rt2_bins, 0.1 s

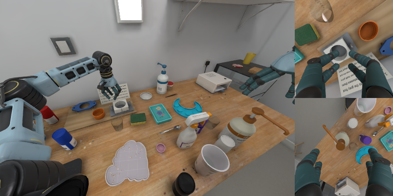R 548 -244 311, 0 0 -100, 0 100 0, 112, tips 18 -66 131, 19 66 131, -19 66 131, -19 -66 131. L 490 416 141, 1 0 -100, -20 98 0, 21, tips 18 19 131, 19 -19 131, -19 -19 131, -19 19 131. Base. Head 23 39. Camera 132 34 513, 71 30 -63, 39 -92 0

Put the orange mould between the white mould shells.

0 128 128 128 128 128 128 0 128 128 128 128 128 128 128 128 128 128 128 128 120 136 127 128 130 104 207 128 128 128 128 128 128 128 128 128 128 128 128 128 128 128 128 128
